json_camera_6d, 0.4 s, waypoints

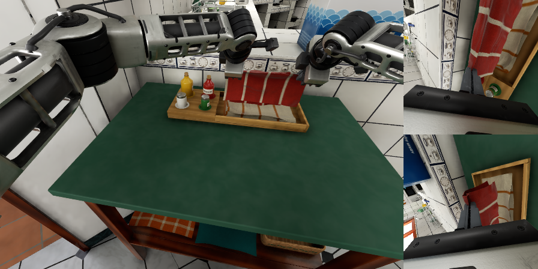R 306 -180 536, 15 3 99, -15 99 -1, 2. L 108 -209 567, 15 2 99, -15 99 0, 2. Base. Head 15 42. Camera 1155, 0 -74 -67
{"right": {"position": [0.306, -0.180, 0.536], "rotation": [0.977, 0.149, -0.154, -0.151, 0.988, -0.007], "gripper": 0.002}, "left": {"position": [0.108, -0.209, 0.567], "rotation": [0.977, 0.146, -0.152, -0.148, 0.989, 0.001], "gripper": 0.002}, "base": [0.000, 0.000, 0.000], "head": [0.260, 0.734]}

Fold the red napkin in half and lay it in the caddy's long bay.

{"right": {"position": [0.323, -0.227, 0.600], "rotation": [0.983, 0.121, -0.135, -0.084, 0.964, 0.250], "gripper": 0.003}, "left": {"position": [0.123, -0.252, 0.626], "rotation": [0.984, 0.120, -0.131, -0.084, 0.964, 0.253], "gripper": 0.003}, "base": [0.000, 0.000, 0.000], "head": [0.257, 0.734]}
